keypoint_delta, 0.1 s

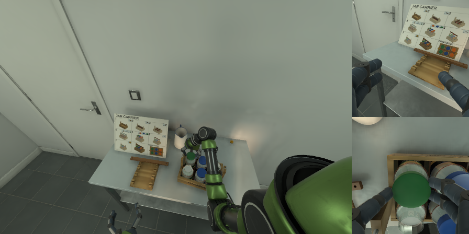R 98 737 471, 1 100 1, 98 0 -19, 51, tips 0 -34 145, 12 34 147, -12 34 147. L -237 727 167, -33 21 92, 94 0 34, 86, tips 0 52 145, 12 -51 147, -12 -51 147. Base. Head -20 41. Camera 878, 0 65 76, 100 0 0

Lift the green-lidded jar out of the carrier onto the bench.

R500510500514499497485499502t500510498i500490499m500491499 L500500500504500502496500499t500500500i500500500m500500500 B500500500
